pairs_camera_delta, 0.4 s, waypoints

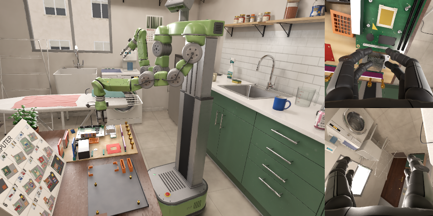R -316 -511 1762, -57 37 74, -44 62 -65, 126, tips 18 -74 147, 18 74 147, -18 74 147, -18 -74 147. L -405 91 1298, -4 94 33, -43 -31 85, 29, tips 18 22 147, 18 -23 147, -18 -23 147, -18 23 147. Base. Camera 1381, 4 -94 -34

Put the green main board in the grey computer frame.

R: position x=+0 y=+0 z=-10 rotation rx=+0.3 ry=+0.0 rz=+0.0 thumb thumb_x=+0 thumb_y=+0 thumb_z=+0 index index_x=+0 index_y=+0 index_z=+0 middle middle_x=+0 middle_y=+0 middle_z=+0 ring ring_x=+0 ring_y=+0 ring_z=+0 | L: position x=+0 y=+3 z=-5 rotation rx=+0.4 ry=+0.0 rz=+0.0 grip=+1 thumb thumb_x=+0 thumb_y=+0 thumb_z=+1 index index_x=+0 index_y=+0 index_z=+0 middle middle_x=+0 middle_y=+0 middle_z=+0 ring ring_x=+0 ring_y=+0 ring_z=+0 | base forward=+57 left=+83 turn_left=-5.3
